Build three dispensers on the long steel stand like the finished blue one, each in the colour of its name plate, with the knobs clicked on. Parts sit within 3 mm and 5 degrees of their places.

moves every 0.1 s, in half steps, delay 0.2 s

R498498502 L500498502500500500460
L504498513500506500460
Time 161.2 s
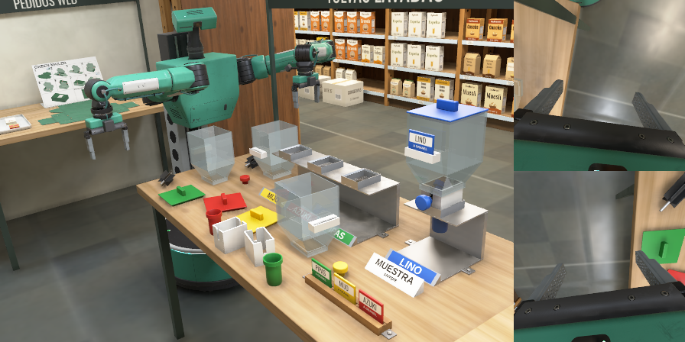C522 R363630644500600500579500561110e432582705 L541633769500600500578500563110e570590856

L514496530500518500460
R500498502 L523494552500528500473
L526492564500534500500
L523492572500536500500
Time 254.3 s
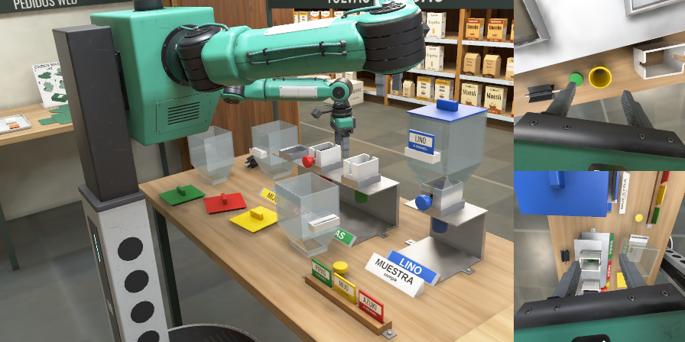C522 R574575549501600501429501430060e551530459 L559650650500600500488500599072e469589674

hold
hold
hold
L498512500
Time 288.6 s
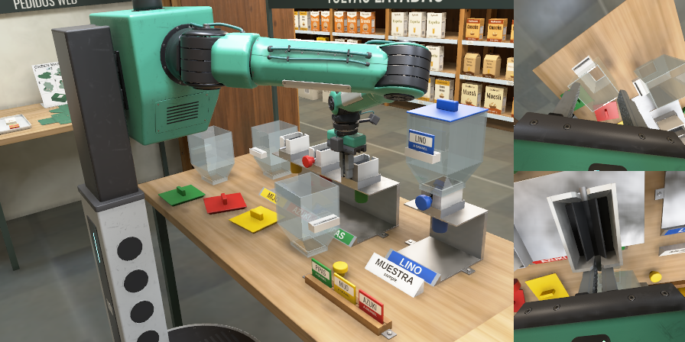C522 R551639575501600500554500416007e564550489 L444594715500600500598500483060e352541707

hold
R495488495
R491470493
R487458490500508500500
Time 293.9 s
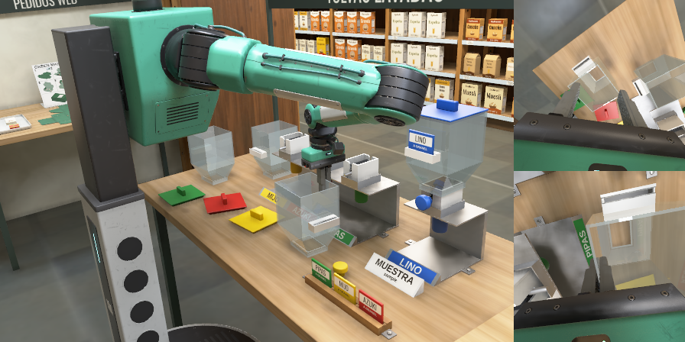C522 R533642560500600501412501453003e558558475 L444594715500600500598500483060e352541707

R498438500500522500500e503468492
R498422502500530500500
R497418504500536500500
R497418508500538500500
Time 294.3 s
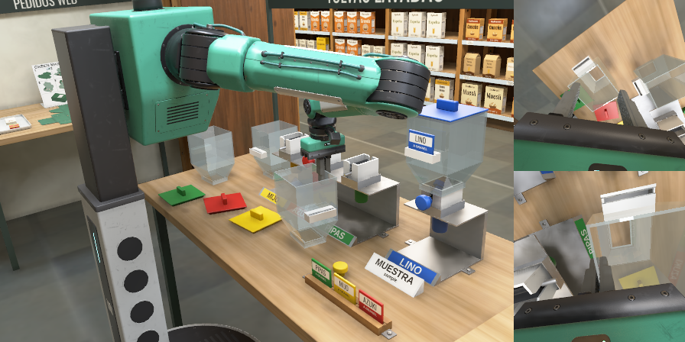C522 R533634560500600501407501463003e559555474 L445594715500600500598500483060e352541707

R497422510500536500500
R498422514500536500500
R498424518500536500500
R499426524500536500500
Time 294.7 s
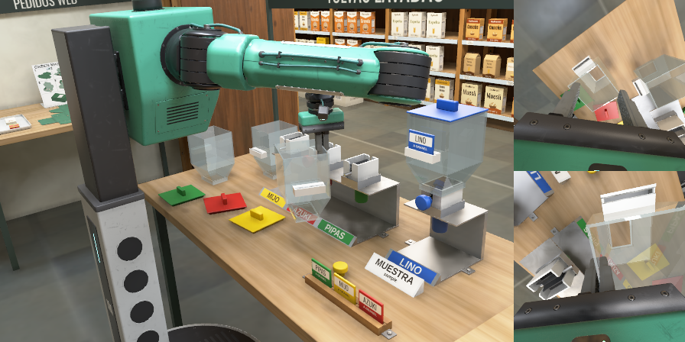C522 R533618562501600501401501489003e559549473 L445594715500600500598500483060e352541707

R498428528500538502500e516466534
R497428534500538502500 Le504500503
R499432540500536500500e518474547
R502436547500536500500e517476555
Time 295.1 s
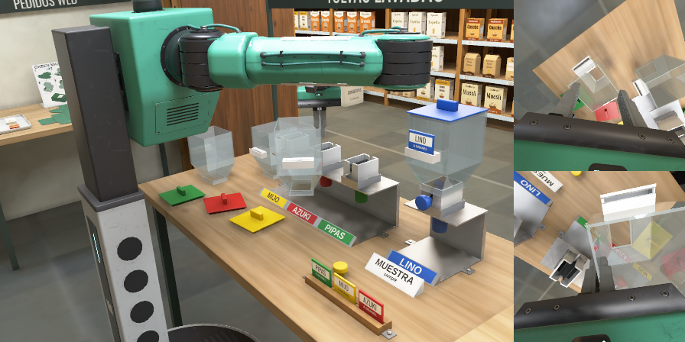C522 R533603568501600501401501516003e562543478 L444594715500600500598500483060e352542707

R505446551500538502500
R513446554502536500500
R521450553502536500500
R532454549502536502500
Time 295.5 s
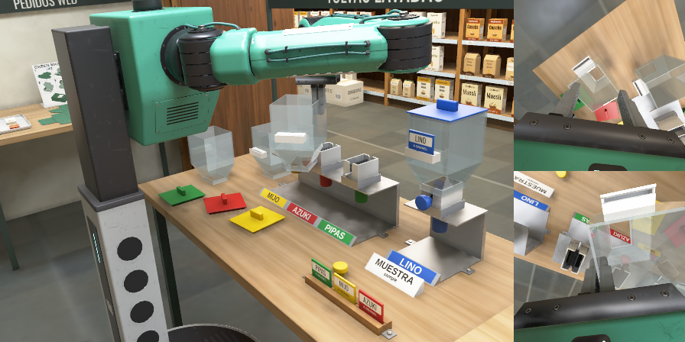C522 R534590578501600500409501542003e565537489 L445594715500600500598500483060e352541707

R542462546502538502500
R550472545500538500500
R548484551500536500500
R536496559502536500500
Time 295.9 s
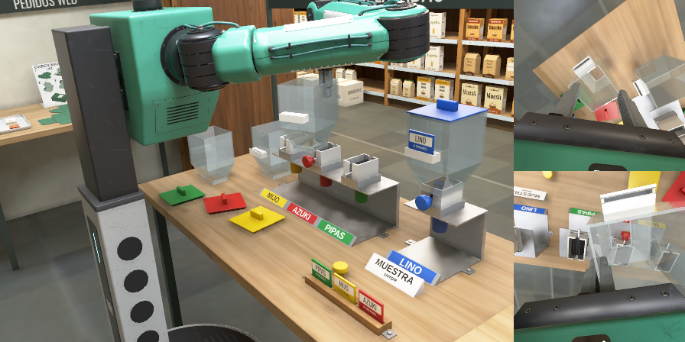C522 R541582589501600500424501565003e567533498 L444594715500600500598500483060e352541707

R522508558502532500500e505500553
R510516544502526500500e502500545
R501516524502516502500
R499508508
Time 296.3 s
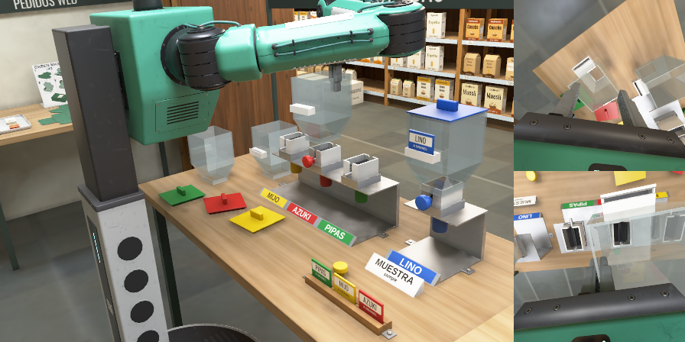C522 R549582601501600500442501581003e568532509 L445594715500600500598500483060e352541707

hold
R499496496502500500500
hold
hold
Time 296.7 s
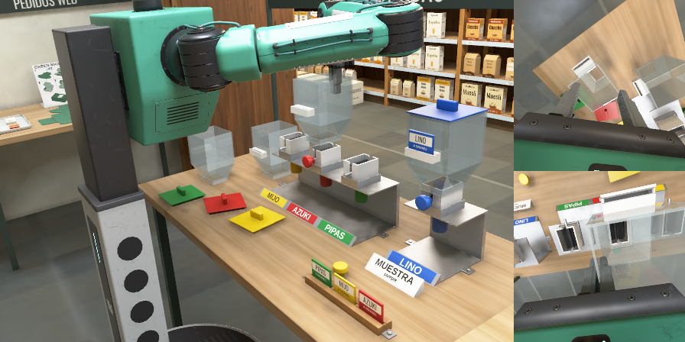C522 R549584603501600500446501584003e568533512 L444594715500600500598500483060e352541707

R500514498502500500500
R501530496504500501500
R501534496
R501526496
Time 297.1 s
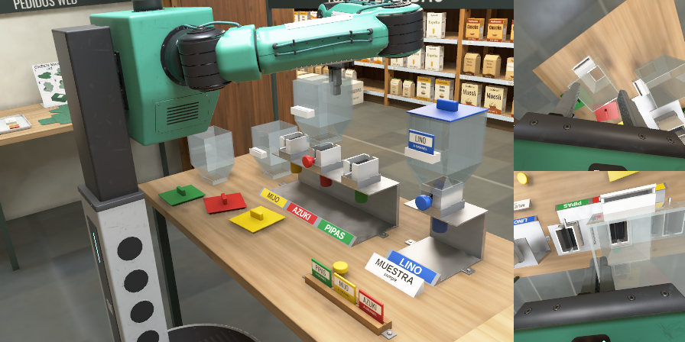C522 R549587604501600500446500584003e568533512 L444594715500600500598500483060e352541707

R498522498
R498518498
R498508498
hold
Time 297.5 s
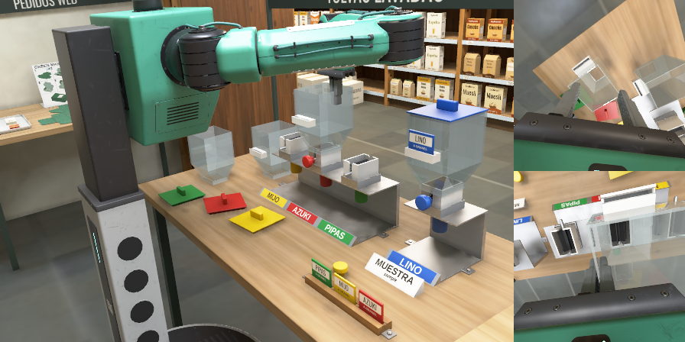C522 R549593603501600501446500584003e568537511 L445594715500600500598500483060e352541707

R499500496
hold
R499502496500502500517
hold
R498500498
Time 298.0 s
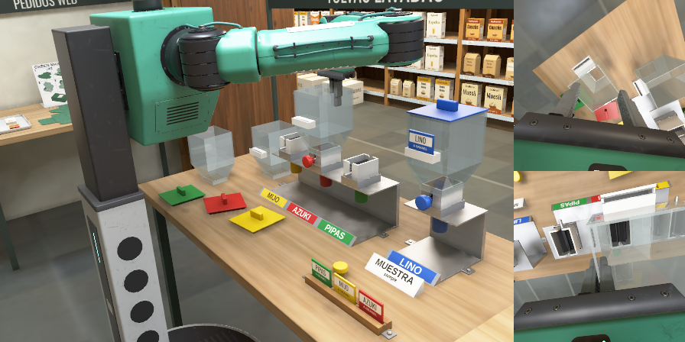C522 R549594603501600501446499584003e568538511 L444594715500600500598500483060e352541707

hold
R498494498
R499478496
R499460496
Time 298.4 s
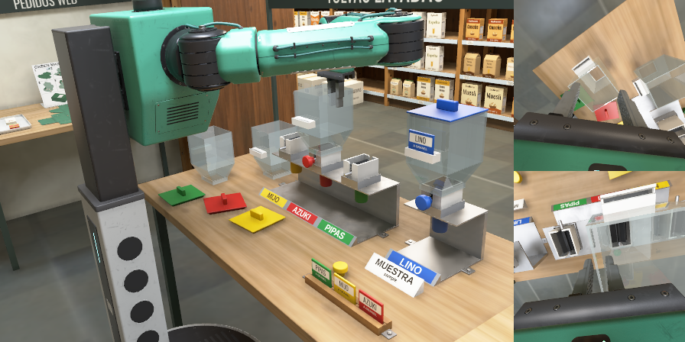C522 R549594603501600501447500585020e568538512 L444594715500600500598500483060e352541707

R501444496
R503436494e498468502
R512428485e497464490
R528434472e495468475
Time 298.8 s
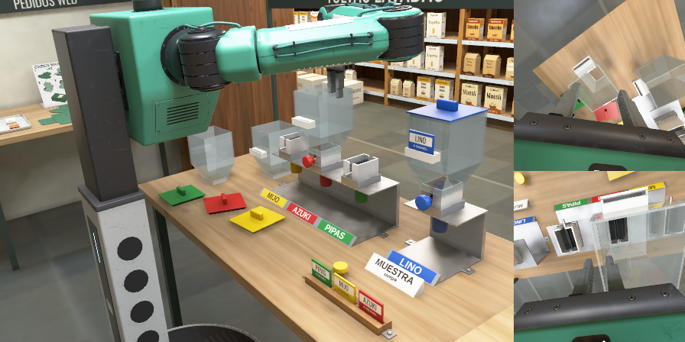C522 R549585603501600501447500585020e568535511 L444594715500600500598500483060e352541707

R552468459498508502500
R571510453497518506539
R577548466497526510500
R573572486494532511500
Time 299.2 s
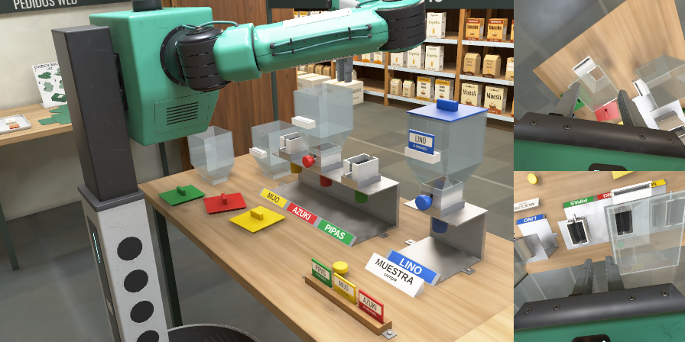C522 R556576598500600500450500587023e567529506 L444594715500600500598500483060e352541707

R563584513494534511500
R552584535496536512500e506538545
R541584552498536512500e504540557
R532584561499536510500e502542571
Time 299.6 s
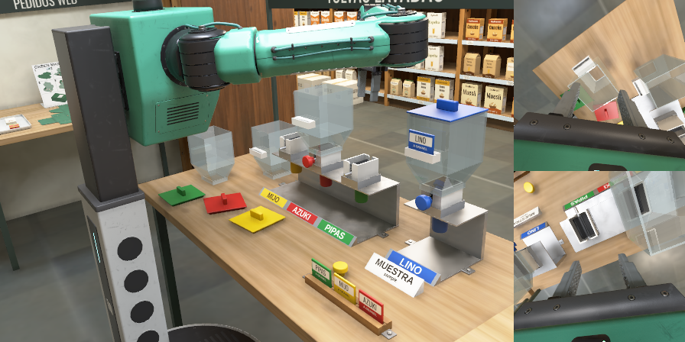C522 R571591597491600498471499596059e568537504 L445594715500600500598500483060e352541707

R523584568499534510500e499544579
R519582571500536512500
R512584572500536512500
R506584572502536512500
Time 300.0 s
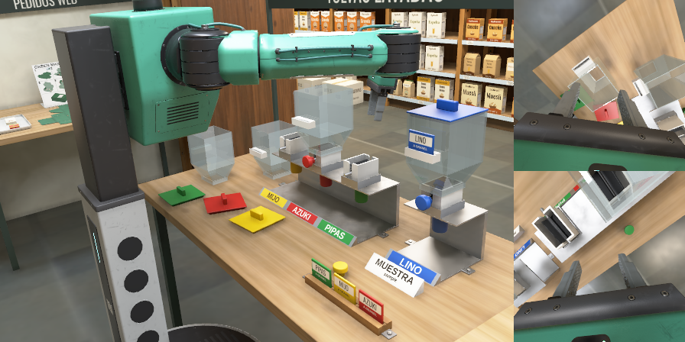C522 R578608610482598499496500600059e568545517 L444594715500600500598500483060e352541707

R501588569503536510500
R495592564505536511500
R486594557505536511500e474558555
R481598550507536511500e473560549
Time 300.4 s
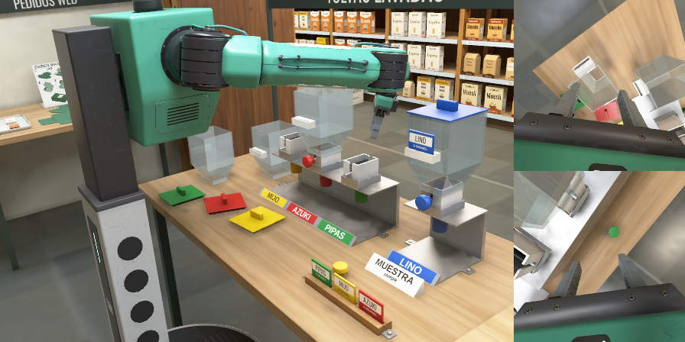C522 R580627624474596505522500598059e565556532 L444594715500600500598500483060e352542707

R477600539507536511500e471564532
R470604530507536511500e472568525
R467598522507534511500
R470592516507530509500
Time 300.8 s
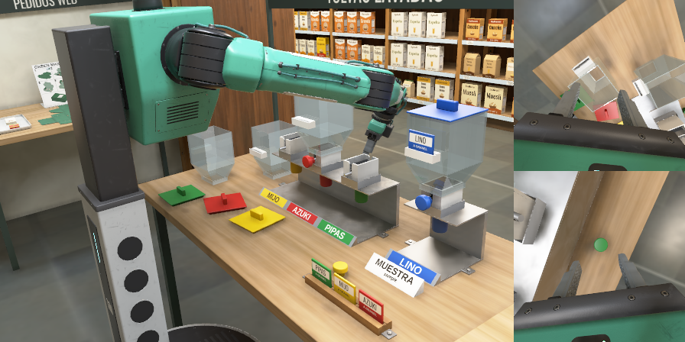C522 R576647634469594516546500589059e560569541 L444594715500600500598500483060e352541707

R477570507505520505500
R484548502504510501500
R492522499
hold
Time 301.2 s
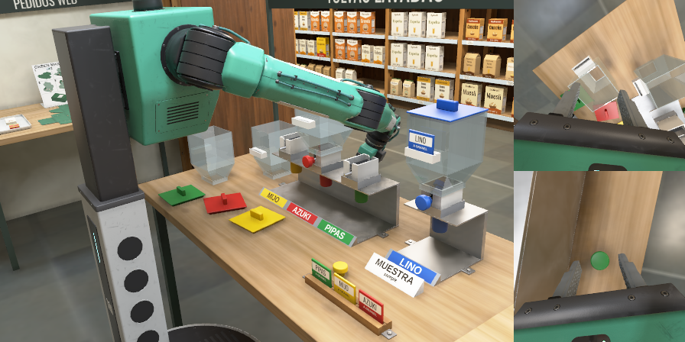C522 R571665637467591525561500579059e555581542 L444594715500600500598500483060e352541707

hold
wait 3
R501496496
hold
hold
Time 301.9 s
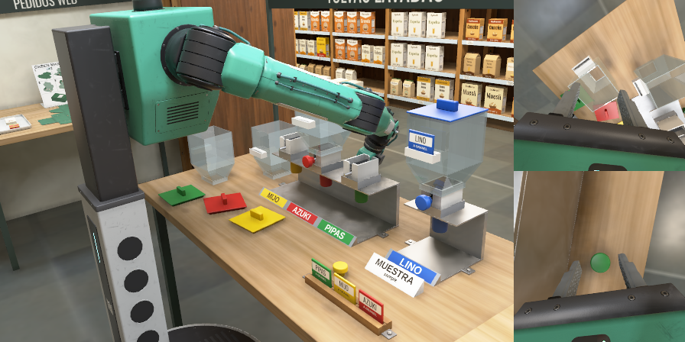C522 R570667637468591526561499579059e554583542 L444594715500600500598500483060e352541707

hold
R498516498
R496532497500500502500
R494542497
R496540497
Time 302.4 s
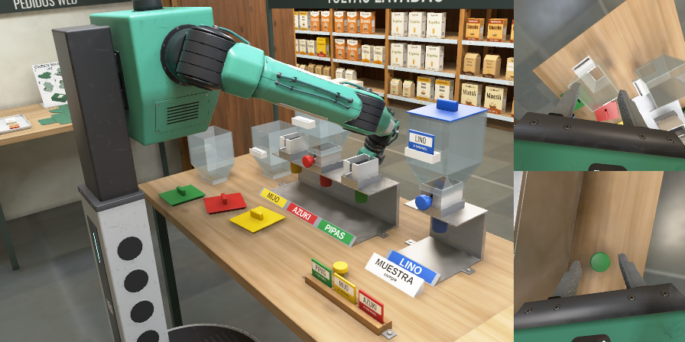C522 R571668637468591526561499579059e554583542 L444594715500600500598500483060e352541707

R498534498
R498524498
R501512496
hold
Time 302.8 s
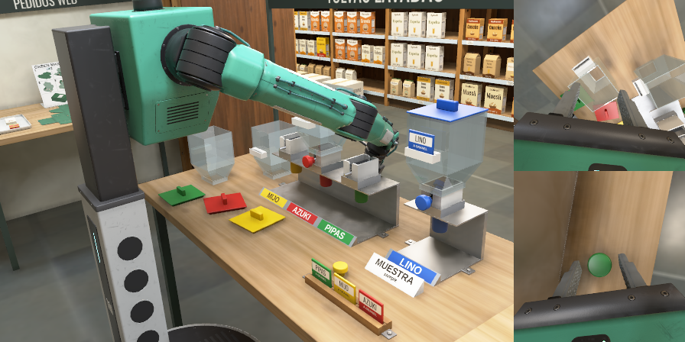C522 R570676637467591526561500579059e550588546 L444594715500600500598500483060e352541707

hold
hold
R498496498500500500460
R498496498500500500460
R498498498500500500460
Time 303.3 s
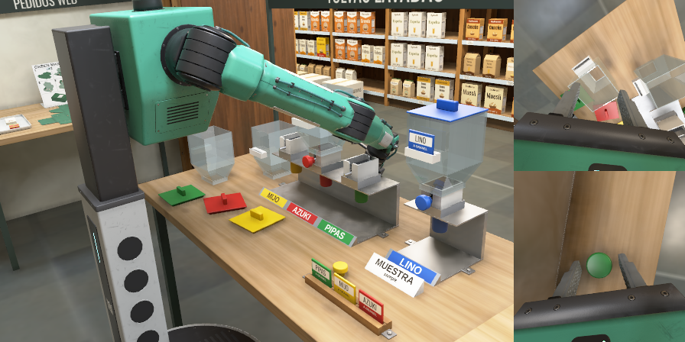C522 R570678637467591526561500579059e549589547 L444594715500600500598500483060e352541707

R500498498502500500490
R501484496500498498490e508486503
R503458494495494493490
R509426493492488487500
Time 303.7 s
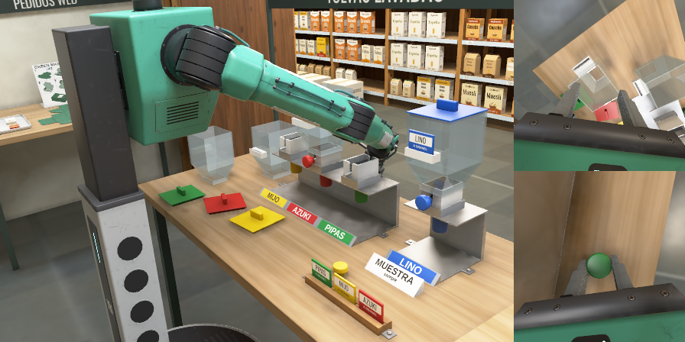C522 R570678637467591526561500579036e549589547 L444594715500600500598500483060e352541707

R516408486488482482500
R529396482485478478500
R542396473483476474500e532418500
R555400467486476472500
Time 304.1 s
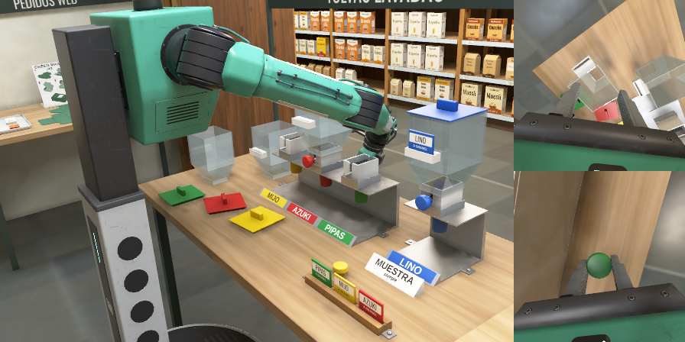C522 R572665636473594519555499584036e555580544 L444594715500600500598500483060e352541707

R568408459486476472500
R575420450488476472500
R581432438488476472500
R579444426490476470500e519448452
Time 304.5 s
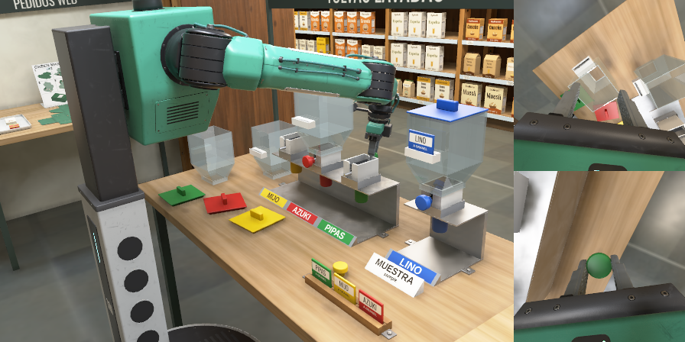C522 R583645630490599505540499592036e562563541 L444594715500600500598500483060e352541707

R574454415492476471500e519452438
R560466401494476469500e519458422
R539478390494476469500
R511488386494476469500
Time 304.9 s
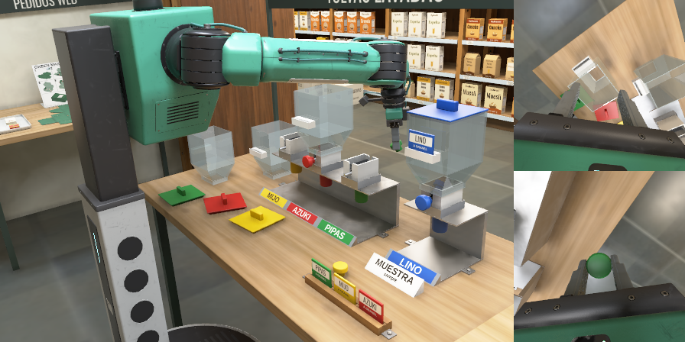C522 R599633616511599498523499597036e566552531 L445594715500600500598500483060e352541707

R489498388496476469500
R470502391498476469500
R455506397498476469500e486488393
R444508404500476470500e481494403
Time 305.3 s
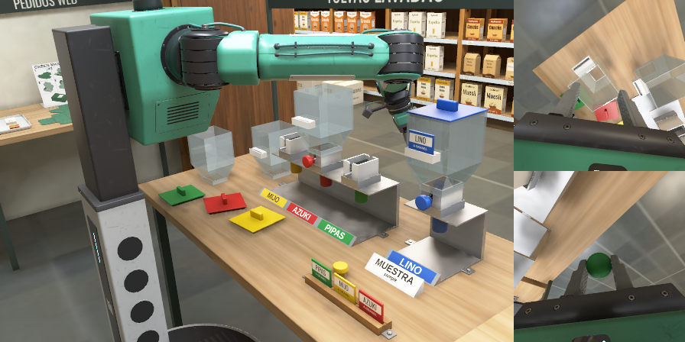C522 R603630593534594499506500600036e568546508 L444594715500600500598500483060e352541707

R437510411502478470500e475506402
R431512416504478468500e470520409
R426512421504476468500e467520415
R419514428506476469500e465524419
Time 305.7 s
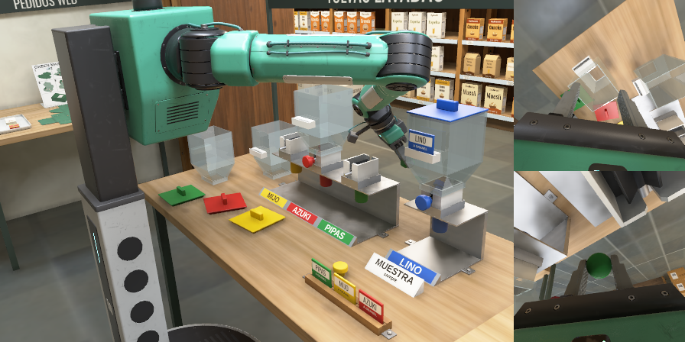C522 R593632573553585506488500599036e564545485 L444594715500600500598500483060e352541707

R414512436508476469500e464526426
R406512447508476469500e464538441
R398510462510476471500e462552450
R397506486512476471500e475558476
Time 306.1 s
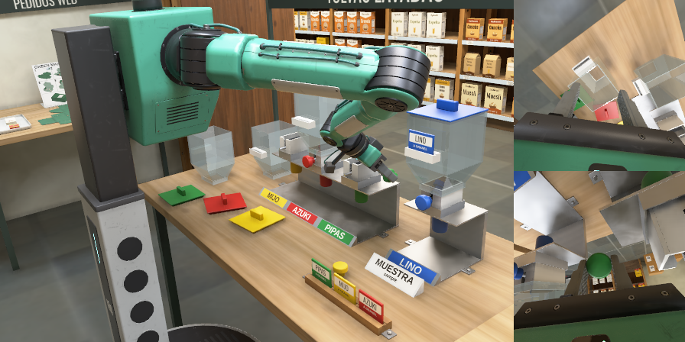C522 R576635558568571520471500596036e556550468 L444594715500600500598500483060e352541707

R395502516512474469500e487572506
R407498548512476471500e501582538
R422498572513480478500e511582564
R450502574510486485500e516566575
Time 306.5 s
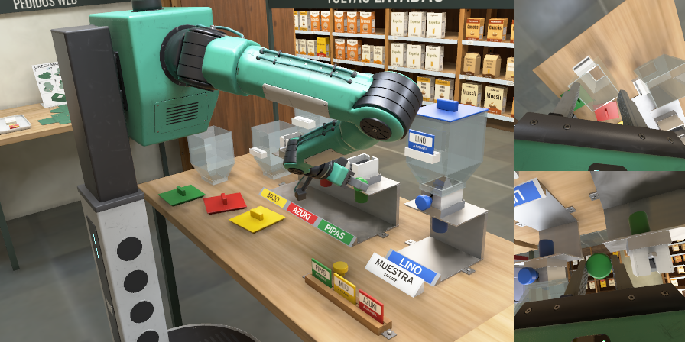C522 R555637555576553538455500589036e551562462 L444594715500600500598500483060e352541707

R478508560e516542563
R495508534e509520540
R500504512
hold
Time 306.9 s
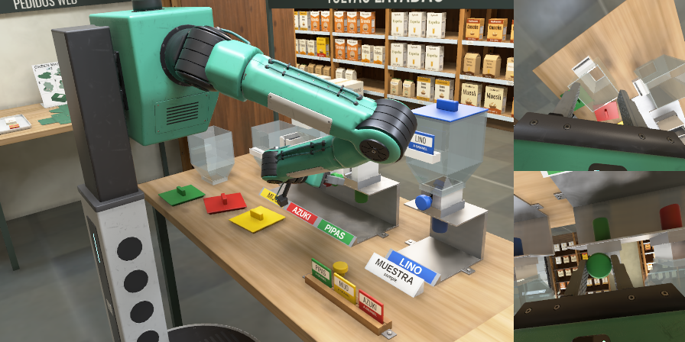C522 R543637569577542549446500584036e553576475 L445594715500600500598500483060e352541707

hold
R500498498500500498500
hold
hold
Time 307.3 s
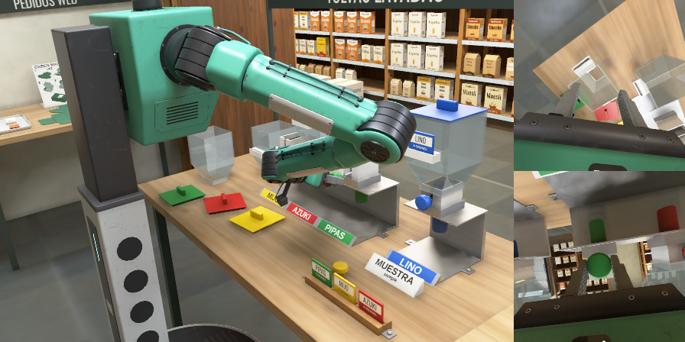C522 R543638570577542549446500584036e554577477 L444594715500600500598500483060e352541707

R508498501500498502500
R516496504499498504500
R523496509497498504500
R522498513
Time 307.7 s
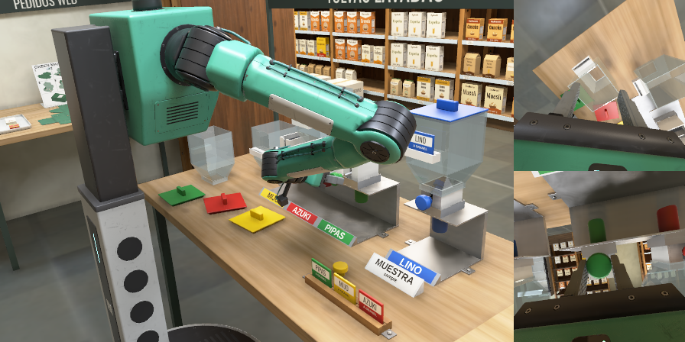C522 R544638571576542549446500584036e554576477 L444594715500600500598500483060e352541707

R526498516
R526498516e509490511
R526500516e508490513
R530502518e508492513
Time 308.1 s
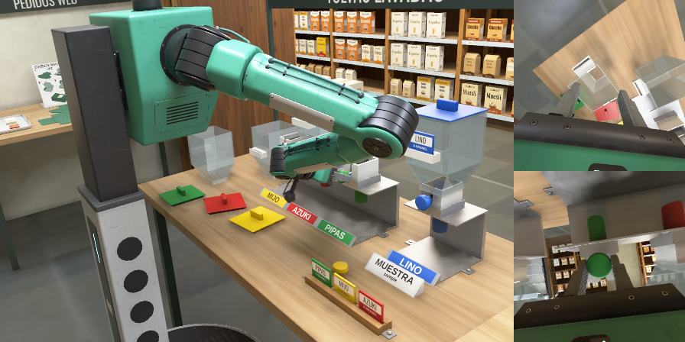C522 R549638574575544549445501584036e555574477 L444594715500600500598500483060e352541707

R536504521502500498500
R541506524
hold
R538504519
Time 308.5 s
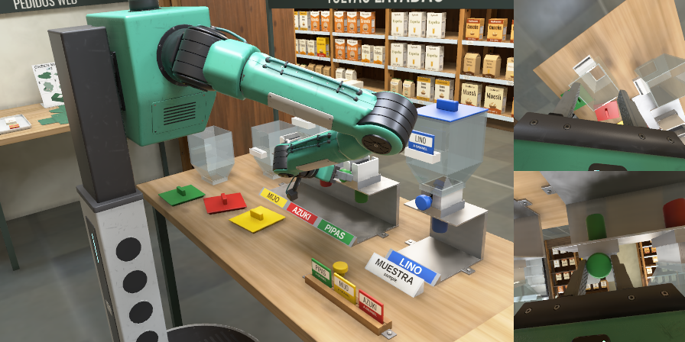C522 R550637574575545549445500584036e556573478 L443594714501600500598499483060e352541707

R521502511
R504500501
R493500493e498504498
R484500488
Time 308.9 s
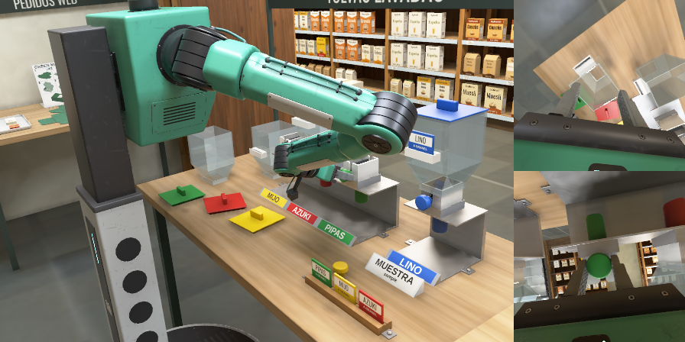C522 R550637575575545549445500584036e556573478 L444594714501600500598500483060e352541707

R482498487
hold
hold
hold
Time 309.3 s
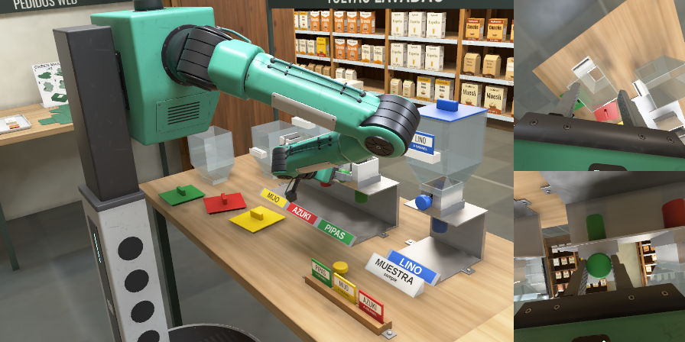C522 R549638574575543549445500584036e555574478 L445594715500600500599500483060e352541707

R500500500497500504500
R500498500497500508500
R502498500494500511500
R502498498492500515500
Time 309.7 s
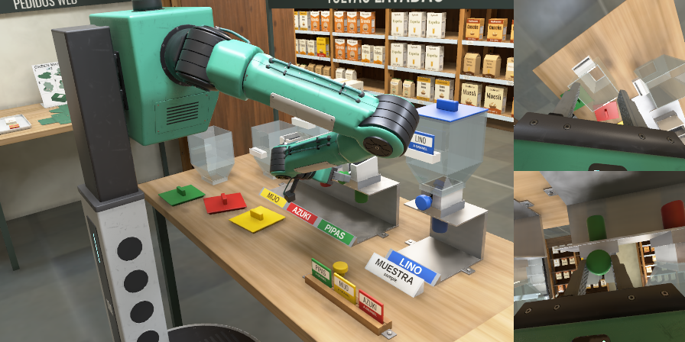C522 R548637573575545549445500584036e555574477 L444594715500600500598500483060e352541707

R502498498490500517500
R502498498488500516500
R502498498490500517500e510474503
R500496498490500517500
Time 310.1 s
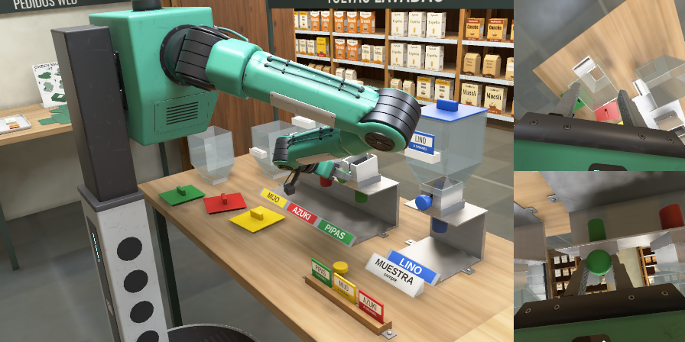C522 R549637573570555546445500584036e556570476 L444594715500600500598500483060e352541707

R498498498492500511500
hold
hold
hold
